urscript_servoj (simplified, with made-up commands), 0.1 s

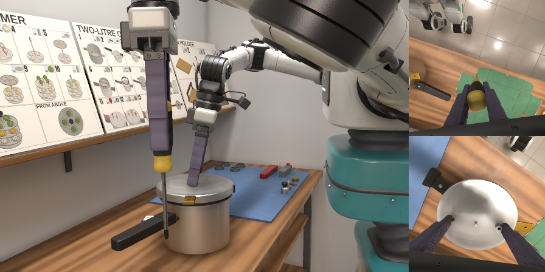R joints 106 21 -101 107 91 -77 75, 444 -30 176, 21 4 -98, -19 98 0, 111. L joints 117 66 -86 108 -70 113 -119, 382 330 328, 0 0 -100, -26 97 0, 29. Torso joints 373. Base. Camera 194 789 412, 26 -95 -16, -97 -26 -3
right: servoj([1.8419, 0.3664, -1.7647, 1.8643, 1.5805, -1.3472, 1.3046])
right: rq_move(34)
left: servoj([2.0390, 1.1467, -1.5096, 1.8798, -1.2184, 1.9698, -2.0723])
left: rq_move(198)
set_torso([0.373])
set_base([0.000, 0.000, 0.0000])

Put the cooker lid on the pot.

right: servoj([1.8226, 0.3649, -1.7790, 1.8691, 1.5538, -1.3317, 1.3151])
right: rq_move(53)
left: rq_move(255)
set_base([0.000, 0.000, 0.0002])
